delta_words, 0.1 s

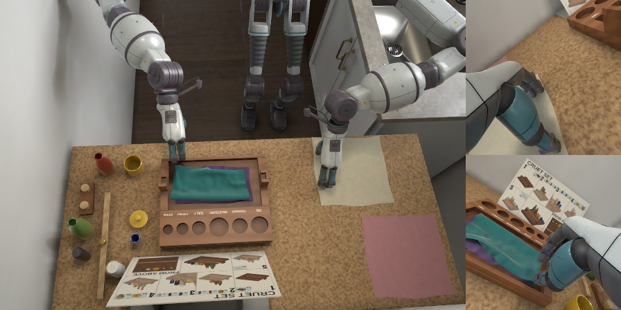R -138 1101 498, 3 96 -29, 6 -30 -95, 18, tips 21 38 153, 30 77 155, 6 77 154. L 352 1195 489, 1 100 -1, -2 1 100, 100, tips 22 2 154, 30 -118 154, 6 -119 155. Base. Camera 1214, 3 91 41, 100 -3 0

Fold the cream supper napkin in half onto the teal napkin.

R down 1 near 1 tipaway 0 close 1t500500499i500501500 L left 21 down 4 away 2 tipaway 0 close 1t505499500i500500500m500500500 B500500500
